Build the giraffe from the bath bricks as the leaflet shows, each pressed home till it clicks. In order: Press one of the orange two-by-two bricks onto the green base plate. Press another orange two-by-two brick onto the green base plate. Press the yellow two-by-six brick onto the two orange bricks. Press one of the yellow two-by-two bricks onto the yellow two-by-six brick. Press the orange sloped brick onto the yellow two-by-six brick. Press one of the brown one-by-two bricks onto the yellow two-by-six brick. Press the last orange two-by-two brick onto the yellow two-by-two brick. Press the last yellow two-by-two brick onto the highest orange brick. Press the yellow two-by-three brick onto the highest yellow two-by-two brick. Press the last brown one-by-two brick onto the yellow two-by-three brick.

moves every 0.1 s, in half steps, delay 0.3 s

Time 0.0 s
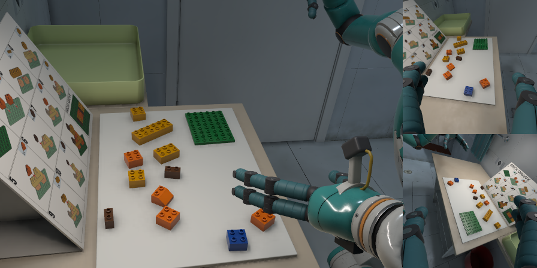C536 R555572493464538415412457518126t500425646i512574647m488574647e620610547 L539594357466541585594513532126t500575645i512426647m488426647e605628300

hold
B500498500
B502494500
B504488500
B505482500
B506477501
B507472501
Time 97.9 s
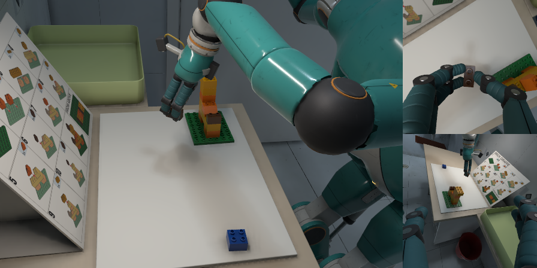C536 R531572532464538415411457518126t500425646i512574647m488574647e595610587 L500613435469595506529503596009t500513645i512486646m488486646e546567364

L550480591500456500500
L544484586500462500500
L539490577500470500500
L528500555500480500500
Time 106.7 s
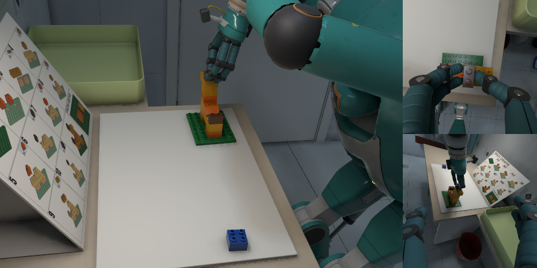C536 R531572532464538415412457518126t500425646i512574647m488574647e595610587 L515611468467594489476502597017t500516644i512481647m488481647e542560400

L494476511517500450500t500503501m500499501e503494510
L498490506508500481500
hold
Lt500501501i500499500
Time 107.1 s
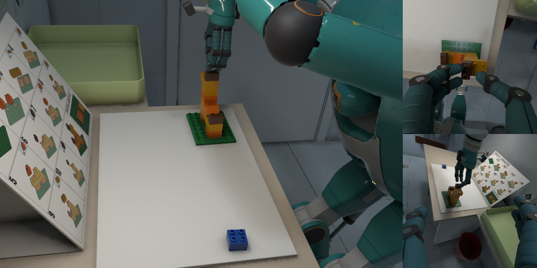C536 R531572532464538415411457518126t500425646i512574647m488574647e596610587 L515604470499600500476500597020t500519645i512481647m488481647e542559402

Lt500498501i500504500m500504500
Lt500496500i500505500m500505500
Lt500495500i500505500m500505500
Lt500494500i500506500m500505500
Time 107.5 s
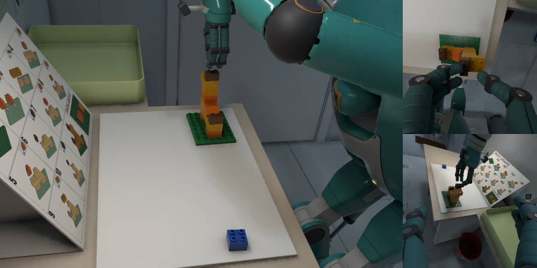C536 R531572532464538415411457518126t500425646i512574647m488574647e596610587 L515604470500600500476500597021t500520646i512481647m488481647e542559402

Lt500495500i500505500m500505500
Lt500498499i500502499m500502499
Lt500492497i500506498m500507498
Lt500498499i500502499m500502499
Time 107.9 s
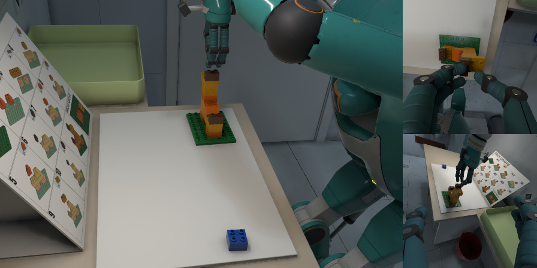C536 R531572532464538415411457518126t500425646i512574647m488574647e596610587 L515604470500600500476500597008t500513646i512488647m488487647e542559402

Lt500495499i500505499m500504499
Lt500493497i500506498m500506498
hold
Lt500504502i500497501m500498501
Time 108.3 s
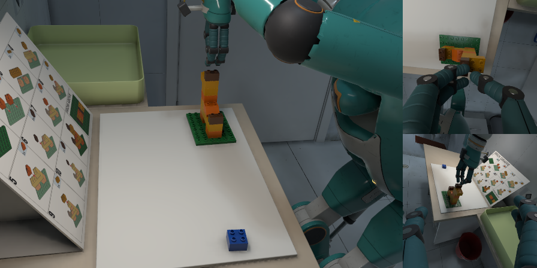C536 R531572532464538415411457518126t500425646i512574647m488574647e596610587 L515604470500600500476500597000t500509644i512492646m488491646e542559402

Lm500496502
Li500496502
hold
hold
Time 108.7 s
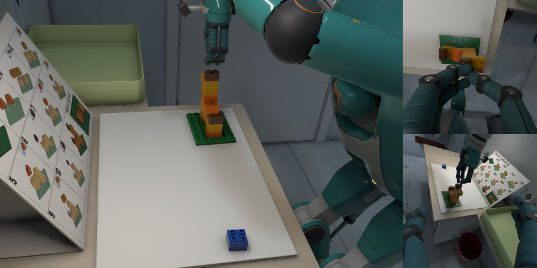C536 R531572532464538415411457518126t500425646i512574647m488574647e596610587 L515604470500600500476500597000t500508644i512493645m488493646e542559402

L500502500
L500506500
L500510500
L500514500
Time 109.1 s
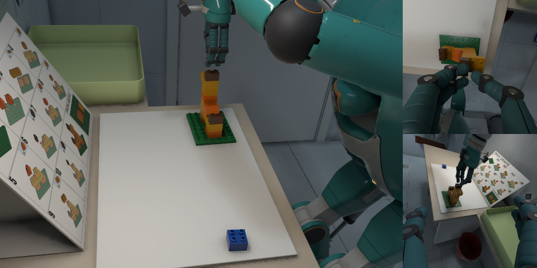C536 R531572532464538415411457518126t500425646i512574647m488574647e596610587 L515604470500600500476500597002t500510645i512491647m488491646e542559402

L500512500
L500510500
L500510500
L500512500
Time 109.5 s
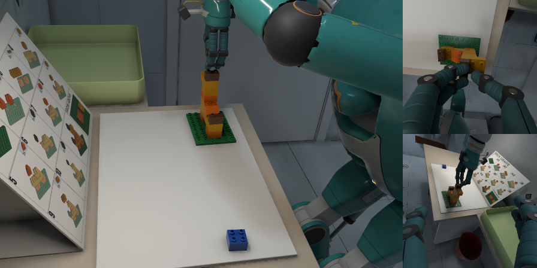C536 R531572532464538415411457518126t500425646i512574647m488574647e596610587 L515606470500600500476500597002t500510645i512491647m488491646e542560402

L499514502m500498501
Li500498501
L499510502
L499506502
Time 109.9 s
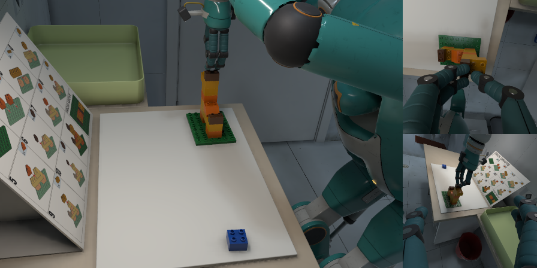C536 R531572532464538415412457518126t500425646i512574647m488574647e596610587 L515606470500600500476500597001t500510645i512492646m488492646e542560401

L499496502m500497502
L500488500
L500486500
Lm500501500
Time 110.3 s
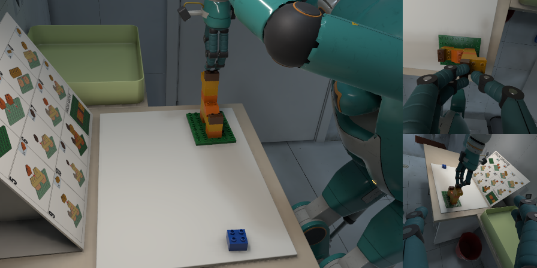C536 R531572532464538415411457518126t500425646i512574647m488574647e596610587 L515606470500600500476500597002t500510645i512490646m488491646e542560402

Li500501500m500501499
hold
L500498500t500504500i500496500m500497499
L500484500t500513500i500488500m500488500
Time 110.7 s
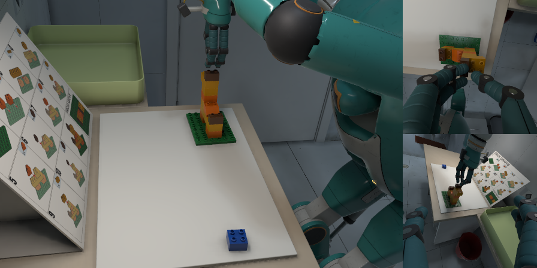C536 R531572532464538415412457518126t500425646i512574647m488574647e596610587 L515604470500600500476500597003t500510645i512490647m488490647e542559402

L502466497500500503500t500521500i500480500m500480500
L518454484498500509500t500526500i500474500m500477500
L535448469496500518500m500480500e515440458
L549448454493500528500e523426442
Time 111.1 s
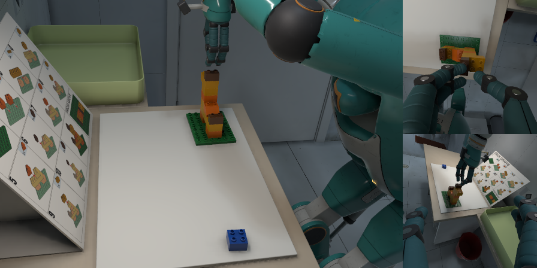C536 R531572532464538415411457518126t500425646i512574647m488574647e596610587 L515601470499600500476500597023t500521646i512481647m488481647e542557402

L558452446492500532500
L555458449492500529500
L546466455494498523500
L535476466496500515500
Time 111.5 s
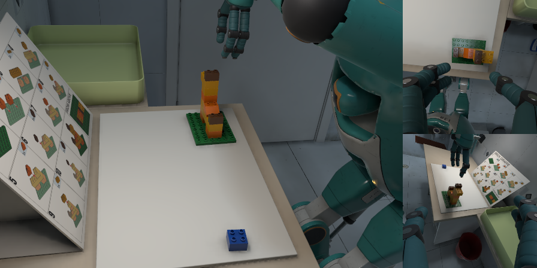C536 R531572532464538415412457518126t500425646i512574647m488574647e596610587 L525590461480598496476499597061t500540645i512462647m488462647e547544390

L524486476497500508500
L513492487
hold
hold
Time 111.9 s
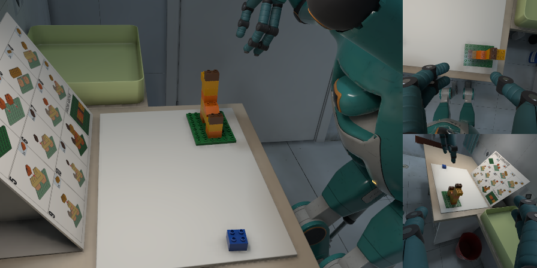C536 R531572532464538415412457518126t500425646i512574647m488574647e596610587 L532584453467594493476499597062t500540645i512461647m488461647e551538383

hold
hold
hold
hold
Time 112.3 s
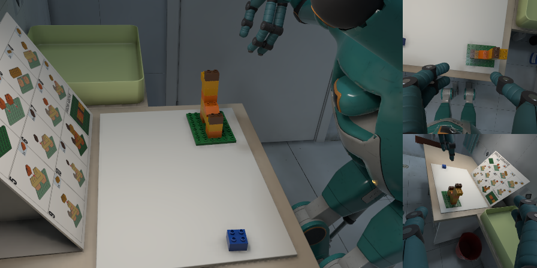C536 R531572532464538415411457518126t500425646i512574647m488574647e596610587 L533583452468594492476500597062t500540645i512461647m488461647e551537383

hold
hold
hold
hold
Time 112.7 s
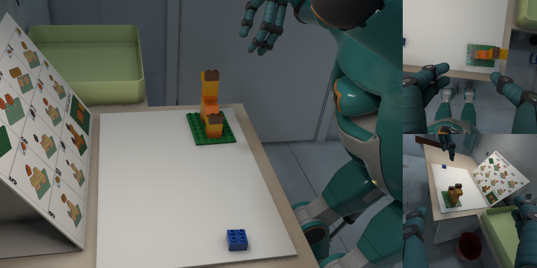C536 R531572532464538415411457518126t500425646i512574647m488574647e596610587 L533583452468594492476500597062t500540645i512461647m488461647e551537383

hold
hold
hold
hold
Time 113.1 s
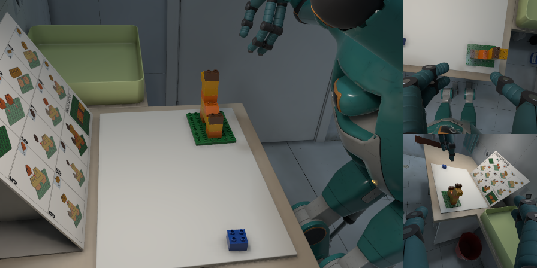C536 R531572532464538415411457518126t500425646i512574647m488574647e596610587 L533583452468594492476500597062t500540645i512461647m488461647e551537383

hold
hold
hold
hold
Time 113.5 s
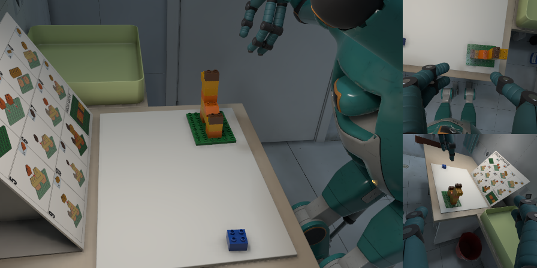C536 R531572532464538415411457518126t500425646i512574647m488574647e596610587 L533583452468594492476500597062t500540645i512461647m488461647e551537383

done
